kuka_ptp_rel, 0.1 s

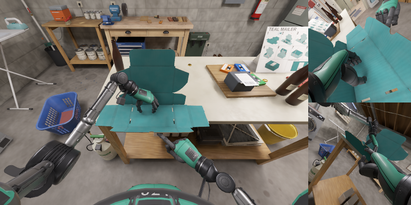R joints -41 29 -12 131 72 -18 -63, 286 -70 869, 42 40 -81, 59 56 58, 0, tips 32 81 83, 26 141 100, 6 40 64, -10 38 59, -21 37 55. L joints 35 16 -29 89 60 -88 -54, 468 37 917, 1 0 -100, -3 100 0, 50, tips 15 -13 124, 21 -78 125, 4 -78 125, -13 -80 122, -27 -82 109. Torso joints 329. Base. Head 0 45. Camera 100 0 1385, 67 0 -74, 0 -100 0

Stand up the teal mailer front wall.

R: PTP_REL {A1 -0.04, A2 -0.20, A3 0.24, A4 0.26, A5 -0.30, A6 -0.36, A7 0.33}
R: SET_index({index_x 0.0, index_y 0.4, index_z -1.2})
L: PTP_REL {A1 0.06, A2 -0.03, A3 -0.02, A4 0.03, A5 -0.02, A6 -0.05, A7 0.07}
L: GRIP(50.5)
L: SET_thumb({thumb_x 0.0, thumb_y -1.2, thumb_z 1.2})
L: SET_middle({middle_x -0.4, middle_y -0.9, middle_z 1.2})
